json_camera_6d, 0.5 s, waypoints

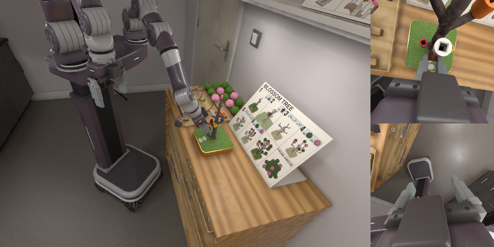R -246 -93 636, -6 76 65, -48 54 -69, 94. L 97 24 900, 46 59 67, 27 62 -73, 23. Base. Camera 701, 6 -76 -65
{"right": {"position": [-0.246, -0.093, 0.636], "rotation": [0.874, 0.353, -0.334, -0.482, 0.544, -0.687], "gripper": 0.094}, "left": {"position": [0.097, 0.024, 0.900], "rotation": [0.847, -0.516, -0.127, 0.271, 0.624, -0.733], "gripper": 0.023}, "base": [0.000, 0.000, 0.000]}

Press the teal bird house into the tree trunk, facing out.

{"right": {"position": [-0.244, -0.091, 0.635], "rotation": [0.874, 0.356, -0.331, -0.482, 0.545, -0.686], "gripper": 0.094}, "left": {"position": [0.097, 0.022, 0.898], "rotation": [0.857, -0.501, -0.117, 0.268, 0.628, -0.731], "gripper": 0.000}, "base": [0.000, 0.000, 0.000]}
